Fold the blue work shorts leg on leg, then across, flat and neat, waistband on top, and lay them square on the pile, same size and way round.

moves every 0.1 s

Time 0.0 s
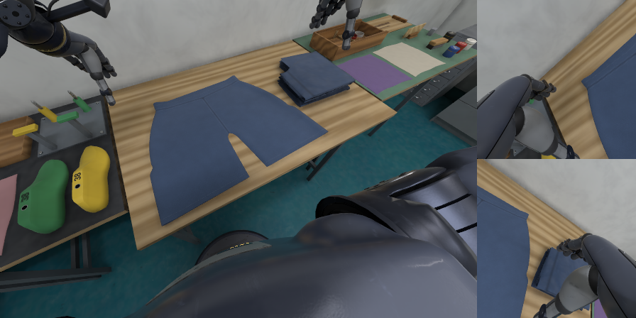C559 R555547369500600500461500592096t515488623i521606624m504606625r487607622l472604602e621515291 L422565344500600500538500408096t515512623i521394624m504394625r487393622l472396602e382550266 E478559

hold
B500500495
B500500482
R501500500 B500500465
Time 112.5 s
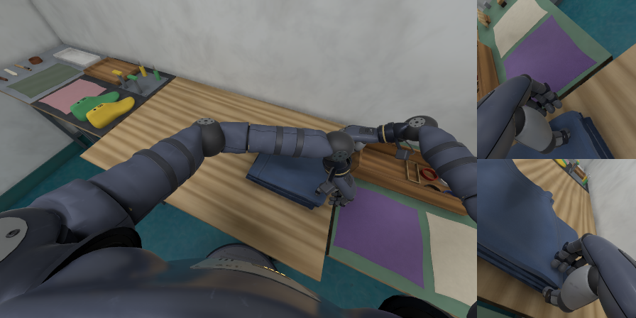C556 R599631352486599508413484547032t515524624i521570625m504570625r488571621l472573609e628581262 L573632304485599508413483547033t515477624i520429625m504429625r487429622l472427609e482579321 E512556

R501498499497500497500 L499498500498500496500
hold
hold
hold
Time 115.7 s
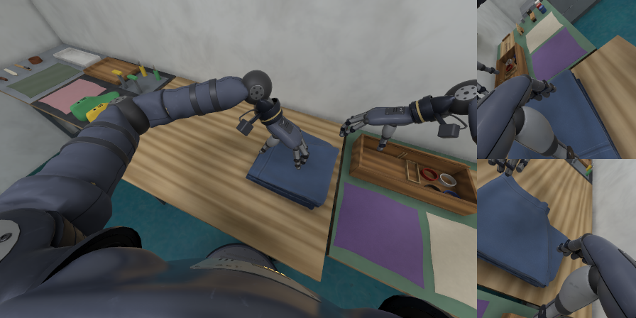C556 R602605343499600501414499552096t515488623i521604625m504606626r488607621l473601604e635567256 L532606326500600500409501542096t515512623i521394624m504394626r487393622l472396602e434571330 E512556

R507488488499502499500 L468497520500498500500
R508490487500502500500 L468498519
R509491487500502500500 L469498519500498501500
R508492487500502500500 L470498518
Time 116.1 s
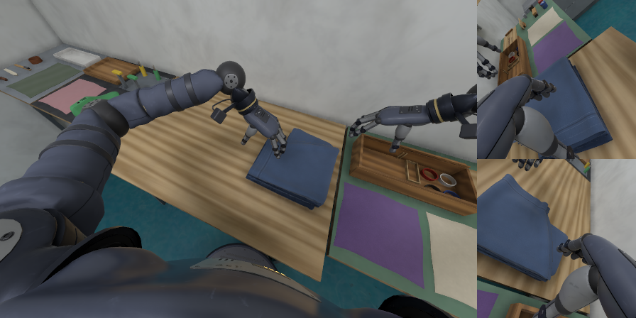C556 R606600338500600500416500555096t515488623i521604625m504606626r488607621l473601604e637565250 L517605334501600500408501540096t515512623i521394624m504394626r487393622l472396602e422571326 E512556

R508492488 L471498518500498500500
R508492488500502500500 L472498517
R507492489 L473499516500499500500
R507492489499501500500 L475498515500498500500
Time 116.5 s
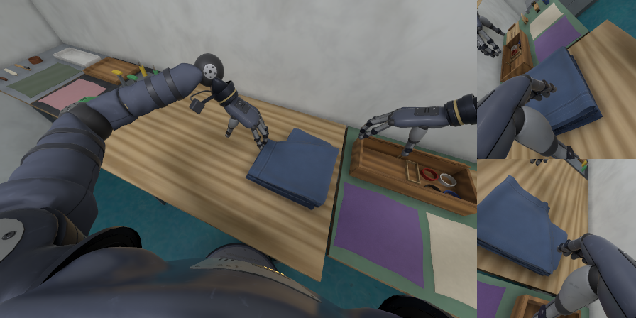C556 R609597332500600501418500557096t515488623i521604625m504606626r488607621l473601604e639562244 L505604342501600500407501538096t515512623i521394624m504394626r487393622l472396602e413570323 E512556

R507493490499502500500 L477498514
R506493491 L478499514500499501500
R506494492500501500500 L480499512500499501500
R505495493500501500500 L482499511
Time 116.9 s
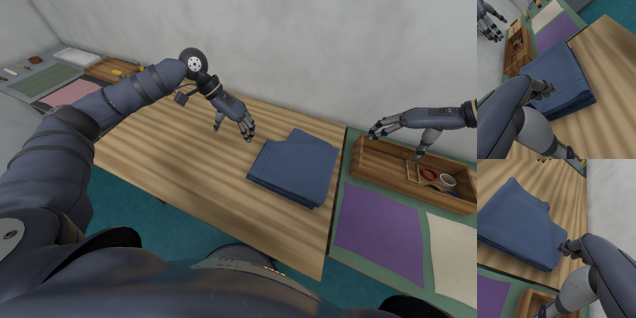C556 R612594328500600500419500559096t515488623i521604625m504606626r488607621l473601604e640560240 L495603347501600500407501536096t515512623i521394624m504394626r487393622l472396602e407569320 E512556

R504496493 L484499510500499500500e491495496
R503497495500501500500 L488499507
hold
hold
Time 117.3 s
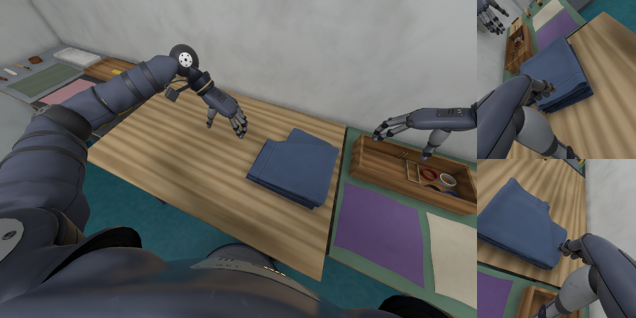C556 R614592326500600500420500560096t515488623i521604625m504606626r488607621l473601604e641559238 L490603350501600500406501535096t515512623i521394624m504394626r487393622l472396602e405568319 E512556

hold
hold
hold
R500499499
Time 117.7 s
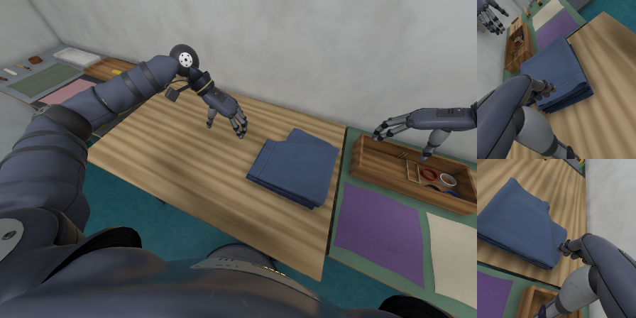C556 R614593326500600500420500560096t515488623i521604625m504606626r488607621l473601604e640559238 L490603350501600500406501535096t515512623i521394624m504394626r487393622l472396602e404568319 E512556

hold
hold
hold
hold
